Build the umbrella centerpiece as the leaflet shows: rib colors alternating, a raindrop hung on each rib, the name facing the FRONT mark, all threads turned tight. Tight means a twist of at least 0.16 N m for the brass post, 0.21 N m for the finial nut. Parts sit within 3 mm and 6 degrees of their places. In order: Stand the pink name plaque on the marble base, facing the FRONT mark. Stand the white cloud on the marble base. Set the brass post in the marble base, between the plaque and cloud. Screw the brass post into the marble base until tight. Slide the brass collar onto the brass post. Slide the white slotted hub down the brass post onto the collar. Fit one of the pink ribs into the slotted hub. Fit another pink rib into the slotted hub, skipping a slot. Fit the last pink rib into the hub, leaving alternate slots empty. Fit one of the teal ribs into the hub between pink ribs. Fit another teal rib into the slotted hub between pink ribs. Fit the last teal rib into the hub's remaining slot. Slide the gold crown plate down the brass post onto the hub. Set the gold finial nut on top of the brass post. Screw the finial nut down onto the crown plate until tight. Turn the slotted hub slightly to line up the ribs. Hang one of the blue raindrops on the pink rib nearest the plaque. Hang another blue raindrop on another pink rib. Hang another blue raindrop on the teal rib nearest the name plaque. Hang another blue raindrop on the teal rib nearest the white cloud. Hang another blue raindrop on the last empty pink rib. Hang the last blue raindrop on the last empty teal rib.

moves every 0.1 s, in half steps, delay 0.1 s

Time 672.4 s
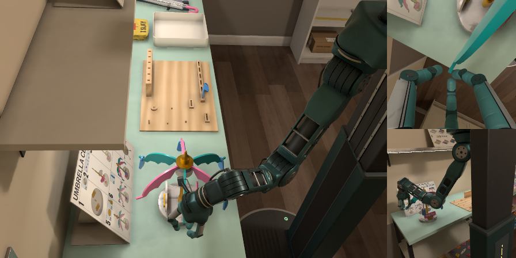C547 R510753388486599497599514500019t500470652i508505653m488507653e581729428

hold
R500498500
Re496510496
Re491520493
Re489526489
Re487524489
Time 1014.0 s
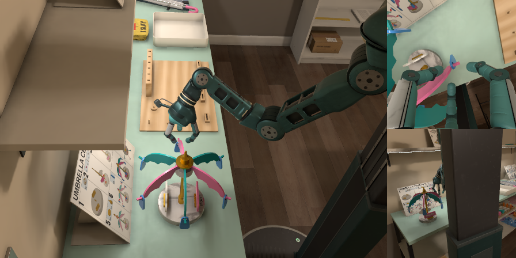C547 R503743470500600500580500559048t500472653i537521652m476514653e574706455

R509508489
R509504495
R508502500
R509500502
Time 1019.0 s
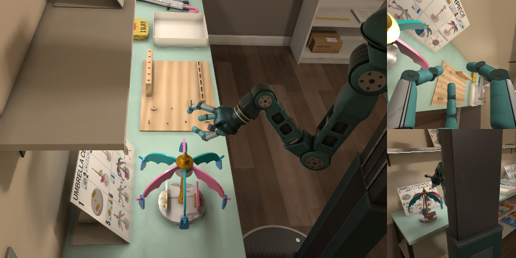C547 R516717465423547542508441580048t500473652i537521652m476514653e611720437

R521504494571440500500
R521506494571440500500
R521506494572440497500
R519506492572442495500
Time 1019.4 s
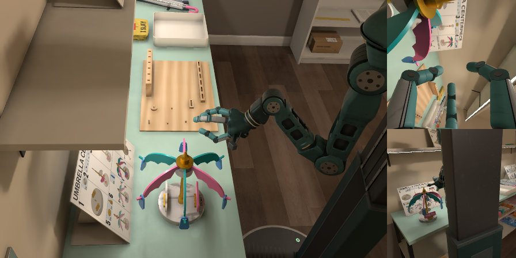C547 R520717463407529525483410540048t500473652i537521652m476514653e621720433

R519506492571442493500
R519506492571440492500
R519506494570440490500
R517508495569440488500
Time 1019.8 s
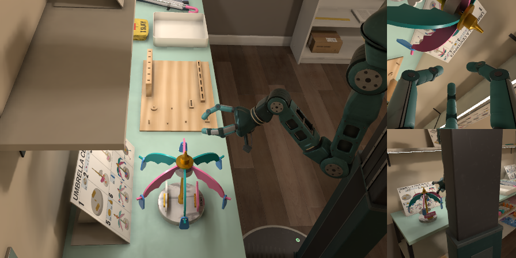C547 R524718461404527498474405483048t500473652i537521652m476514653e624720431

R515508495569440486500
R515508494567440486500
R515508494566440484500
R515510494566438484500
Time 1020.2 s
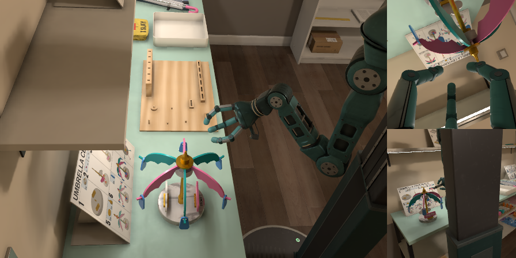C547 R528720459413542475485428432048t500473652i537521652m476514653e622720433

R514510492566438483500
R512512492565436481500
R512514492565436479500
R510516493563436479500
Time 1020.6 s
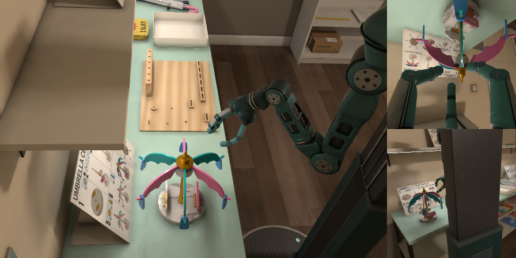C547 R531723458433566466515467407048t500473652i537521652m476514653e617720435

R512520490560436478500
R512524490559434474500
R512530490558434470500
R510538493554434469500
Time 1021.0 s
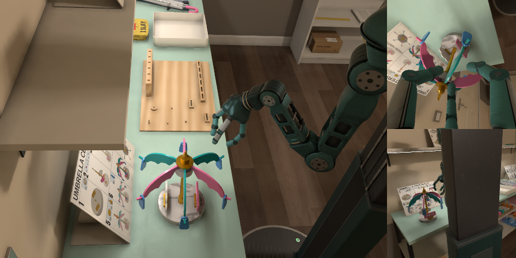C547 R534727456461588475555501416048t500473652i537521652m476514653e613720437

R508548493546436465500
R508556493537444464500
R505552494522464470500
R501542498509482481500
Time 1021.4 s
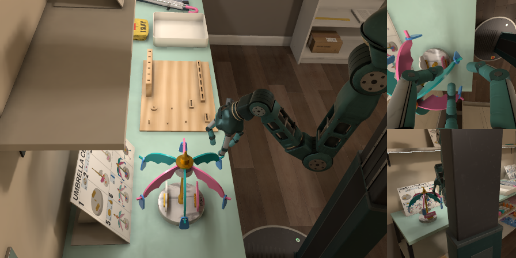C547 R537737455490599496586507450048t500473652i537521652m476514653e610720437

R500522500502494491500
R500508500
R500500500500500500500
hold
